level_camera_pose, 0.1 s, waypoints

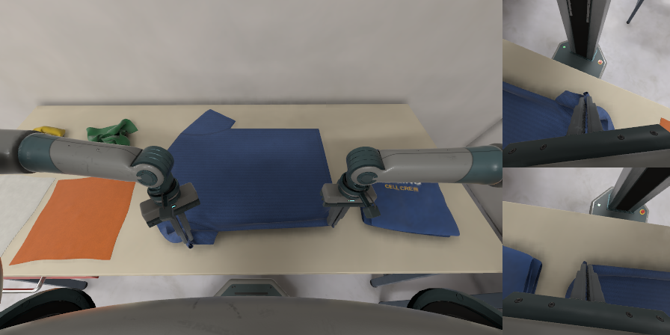R 260 647 243, 0 99 -13, -100 0 0, 4. L -187 611 181, 9 95 -29, -85 -8 -52, 5. Base. Head 0 55. Camera 1491, 0 82 57, 100 0 0
R565662311500599487400500500004 L453653295509595471415492448005 B500500500 E500500

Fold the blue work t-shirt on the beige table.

R565659315500597475400500500000 L453646305508596473415493448007 E498499
